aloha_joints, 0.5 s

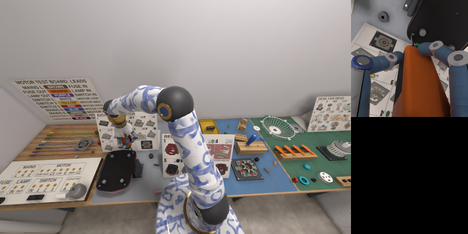R joints -16 30 28 94 -16 58 -27, 455 291 1036, 2 2 -100, 25 97 2, 34, tips 0 -18 144, 29 6 145, -22 17 145. Torso joints 586. Base. Head -15 45. Camera 19 130 1612, 68 -18 -71, -26 -97 0
[-0.272, 0.530, 0.494, 1.640, -0.288, 1.016, -0.465, 0.24, 0.000, -0.018, 0.144, 0.029, 0.006, 0.145, -0.022, 0.017, 0.145, 0.586, 0.000, 0.000, 0.000, -0.263, 0.787]

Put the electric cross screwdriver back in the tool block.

[-0.177, 0.390, 0.523, 1.661, -0.212, 1.118, -0.564, 0.13, 0.000, 0.002, 0.132, -0.007, -0.007, 0.125, 0.006, 0.000, 0.128, 0.586, 0.000, 0.000, 0.000, -0.260, 0.786]
